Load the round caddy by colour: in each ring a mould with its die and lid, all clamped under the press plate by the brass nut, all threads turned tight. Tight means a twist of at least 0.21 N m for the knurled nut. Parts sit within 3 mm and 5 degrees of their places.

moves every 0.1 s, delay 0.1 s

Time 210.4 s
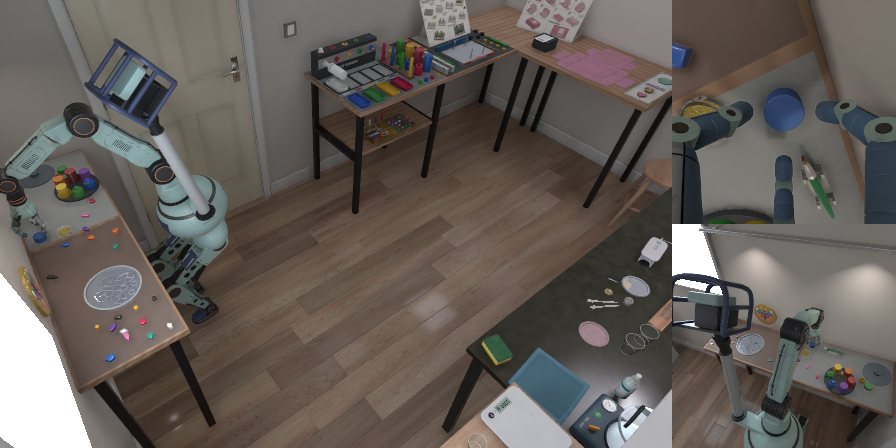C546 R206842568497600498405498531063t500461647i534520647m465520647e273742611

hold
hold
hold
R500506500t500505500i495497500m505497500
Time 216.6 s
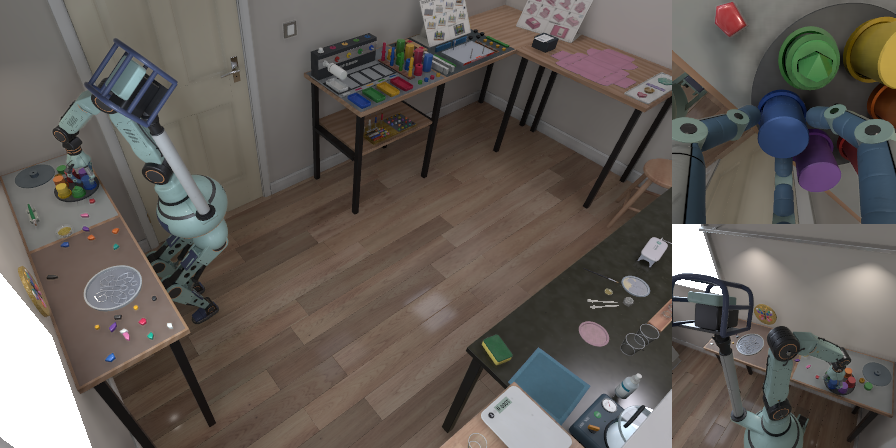C546 R228842647497600499417498556051t500466646i528517647m471516646e298728631

R500482504t500497500i504502500
R500479516500499500500
R499480531
R492486541500498499500
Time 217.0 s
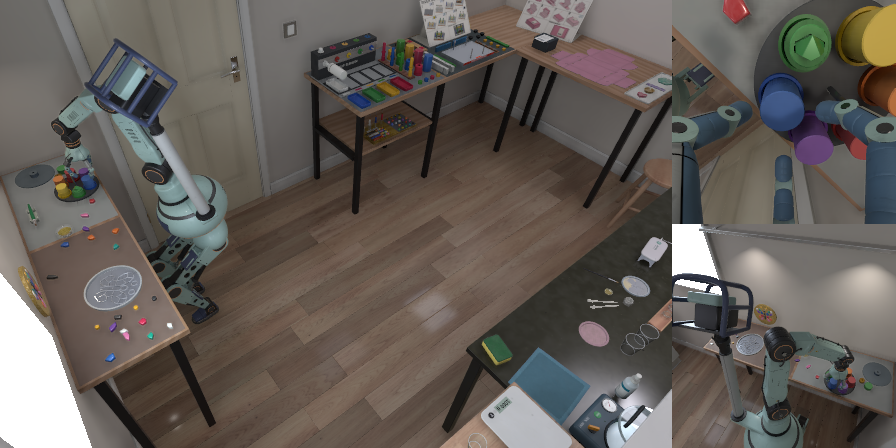C546 R228834651497600498417498555063t500460646i535520647m466519646e301727630

R483494544501498499500
R469498538501498498500
R457498528501498498500
R450499520502498499500
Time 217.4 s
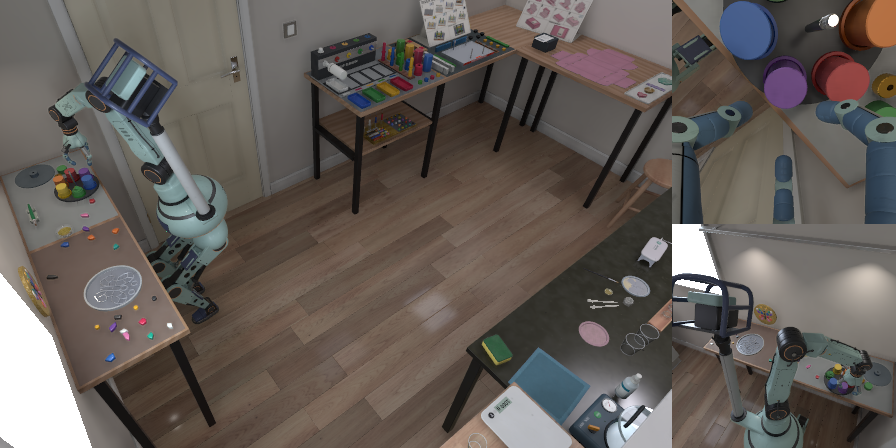C546 R218831668499600498415500553063t500460646i535520647m466519646e291729634

R449500515
R450505513501498500500
R453513512500498500500
R463521509
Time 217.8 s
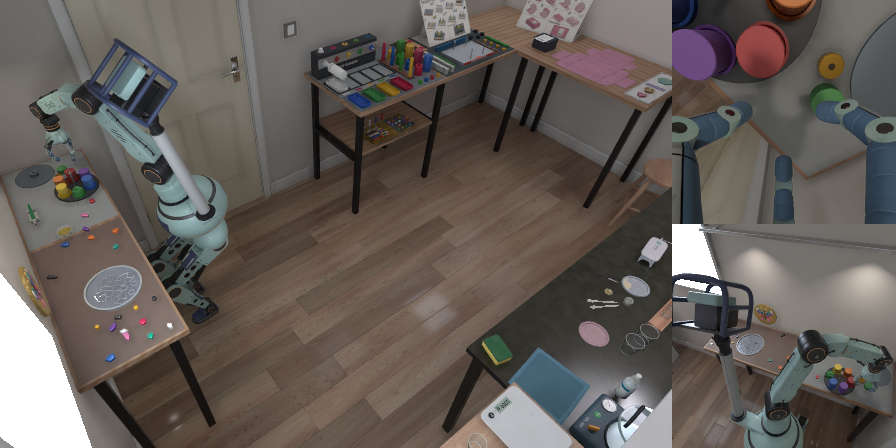C546 R197832675501600500414501550063t500460646i535520647m466519646e272736642

R475526505500499501500
R487523502
R494518501501499501500
R498511500
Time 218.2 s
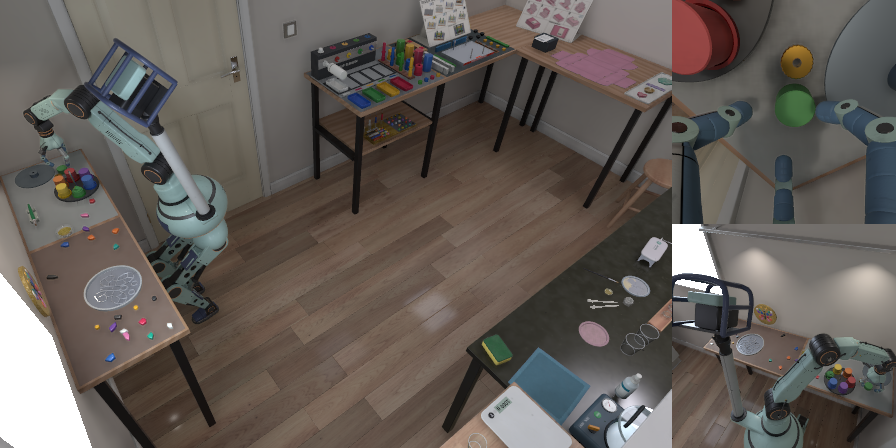C546 R187842678500600500413501549063t500460646i535520647m466519646e260744647

R500506500
hold
hold
hold
R496502496t500502500i498498500m502499500
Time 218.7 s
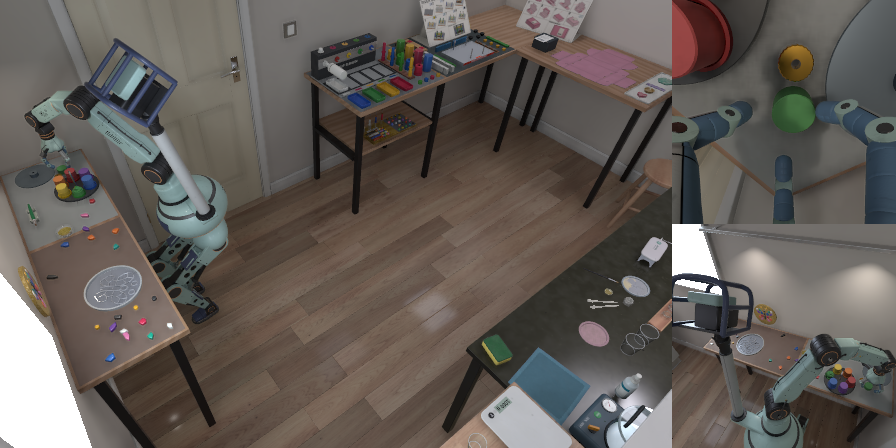C546 R187844678500600500413500549063t500460646i535520647m466519646e259745647

R492506493t500507499i491494498m509495499
R493510495t500502500i497498500m503499500
R497513498t500509498i489494497m510494497
R500512500t500500501i501501501m498501501
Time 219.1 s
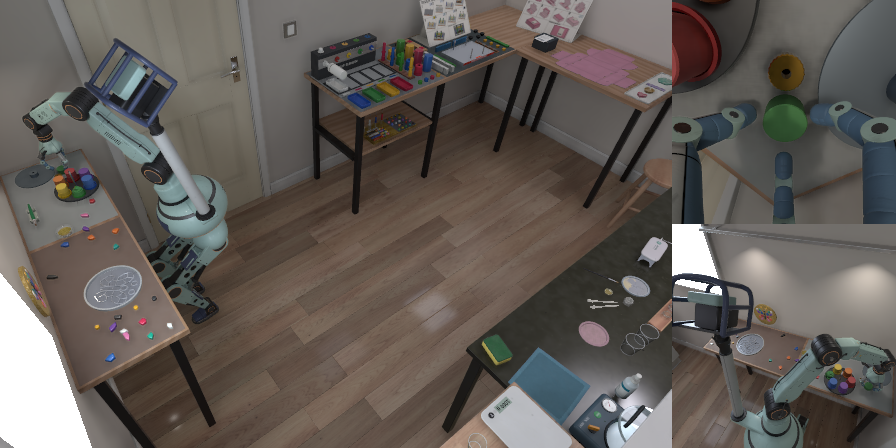C546 R184846676500600500413500549052t500465646i529517646m471517646e257747647

R500509500
hold
R500501500
Ri501501500
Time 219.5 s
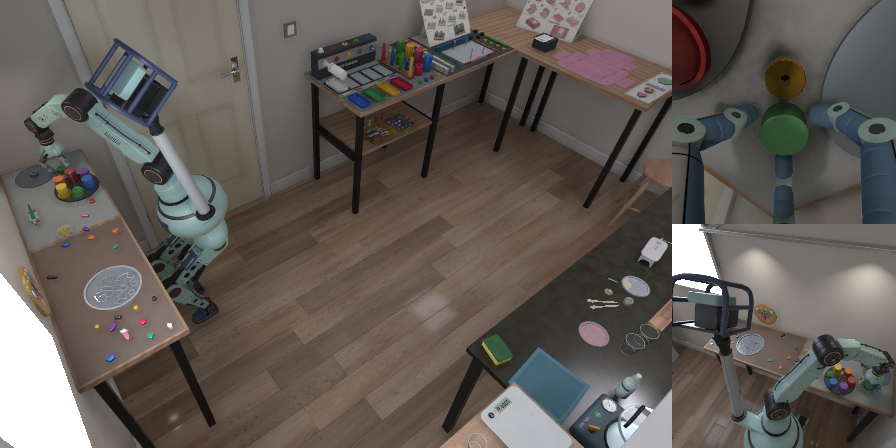C546 R184850676500600500413500549053t500465647i529517647m470517647e256748647

hold
Rt500506500i496497500m505498500
Ri496497500
Rt500506500i496497500m505498500
Rt500506500i495498500m504497500
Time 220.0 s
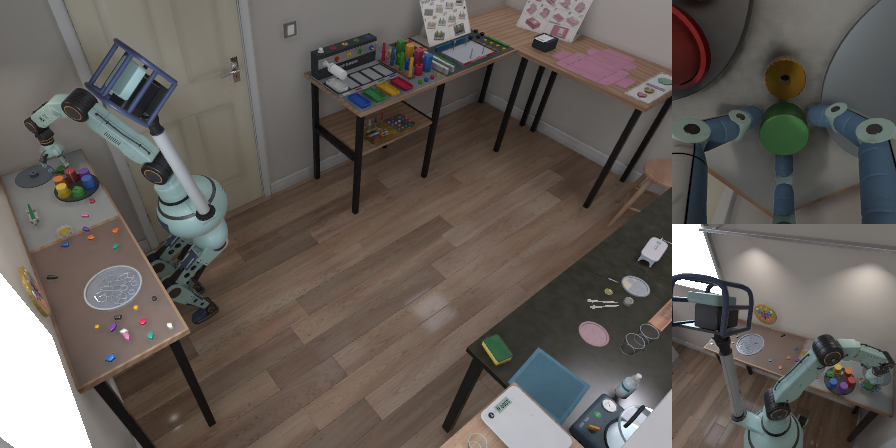C546 R184850676500600500413500549046t500470647i527515647m473516647e256748647

Rt500506500i496498500m504497500
Rt500506500i496498500m504497500
Rt500503499i497498499m503498499
Rt500505497i493495497m508496497
Rt500505497
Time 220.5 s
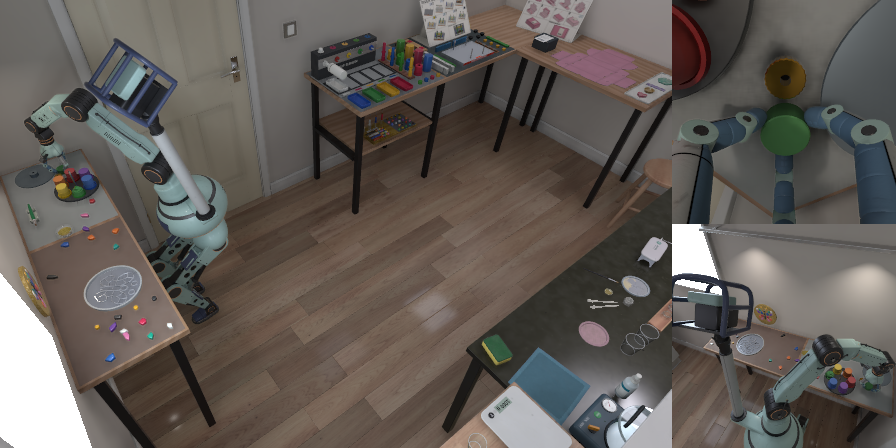C546 R184850676500600500413500549040t500474648i525515647m475515647e256748647

hold
hold
R500491500
R501481498500499500500
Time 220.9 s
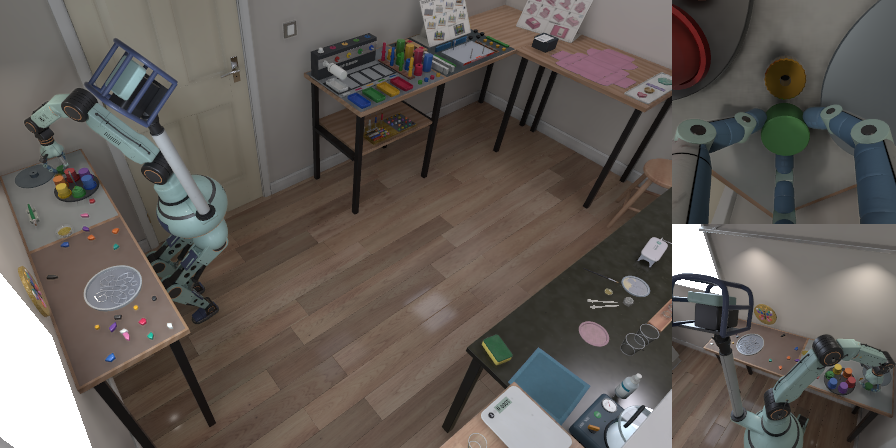C546 R184850676500600500413500549038t500474646i524514646m477514647e256748647

R506470493500498500500
R512464487500498500500
R519463479500498500500
R525465472500498499500
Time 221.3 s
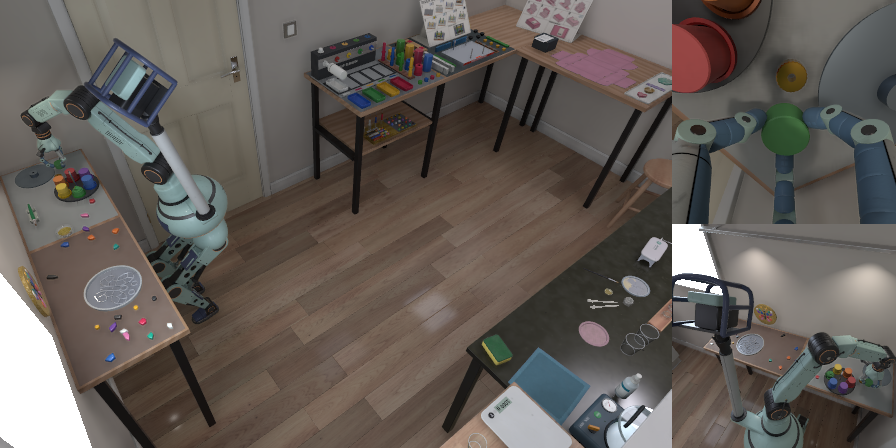C546 R187839673500600500412500547037t500475646i524514646m477514646e262743645

R528469467499497499500
R530474465499497499500
R531476464500497500500
R531478464500498500500
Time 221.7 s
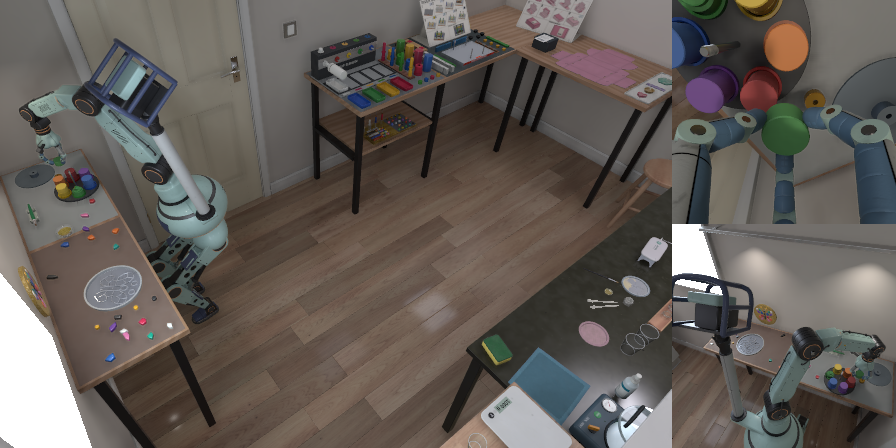C546 R199825659500600500410500544037t500475646i524514646m477514646e277734637

R532482462499498499500
R533489462499497499500
R532504463500497499500
R528519467500498499500
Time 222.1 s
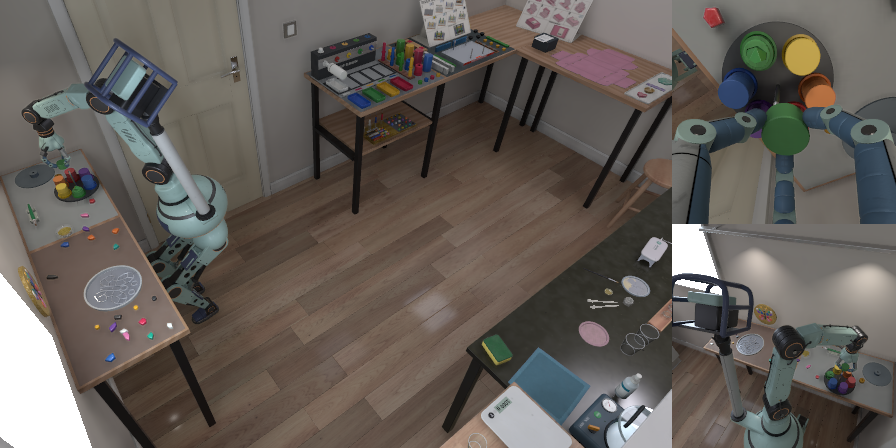C546 R213818643499600500408499540037t500475646i524514646m477514646e294728631

R518529478499498499500i493497498m505496498
R510532488499498500500
R504528495499498500500
R501519498
